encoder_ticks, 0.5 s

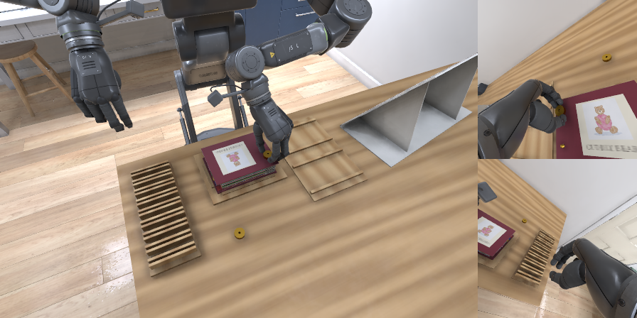R joints 95 75 -95 128 -121 67 -120, 422 -290 197, 0 0 -100, 100 1 0, 10, tips 15 34 124, 24 59 125, 7 59 125, -10 40 66, -22 39 60. L joints 69 13 -88 92 31 -96 101, 498 16 60, 1 1 -100, -91 -41 -2, 21, tips 16 -29 124, 23 -64 125, 6 -64 125, -10 -40 66, -22 -39 59. Torso joints 325. Base. Camera 864 -180 556, -59 19 -79, 31 95 0
3126,2901,969,3508,667,2813,678,10,15,34,124,24,59,125,7,59,125,-10,40,66,-22,39,60,2828,2200,1050,3094,2400,955,3200,21,16,-29,124,23,-64,125,6,-64,125,-10,-40,66,-22,-39,59,325,0,0,2048

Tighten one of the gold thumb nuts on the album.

3128,2901,970,3508,669,2814,677,10,16,34,125,24,59,125,7,60,125,-10,40,66,-21,39,59,2883,2346,988,3178,2477,1332,2808,0,18,-56,114,22,-51,121,5,-51,119,-10,-40,62,-21,-39,56,324,0,0,2048
